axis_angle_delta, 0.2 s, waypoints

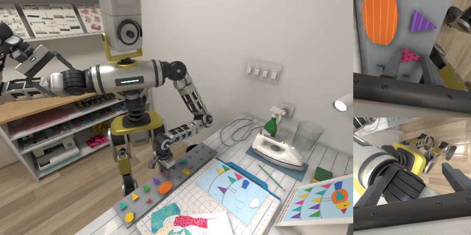R 127 -242 1264, -8 55 -83, 48 -71 -52, 110. L 267 91 787, 0 0 -100, -90 -44 0, 39. Base. Camera 832 -7 1489, -81 24 -54, 29 96 -2

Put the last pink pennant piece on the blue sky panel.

right position: 0.0 0.1 0.0; rotation: -0.86 0.07 -0.51 0.3
left position: 0.0 0.0 2.0; rotation: -0.83 -0.48 0.27 0.1; gripper: 3.4
base: 0.0 0.0 0.0
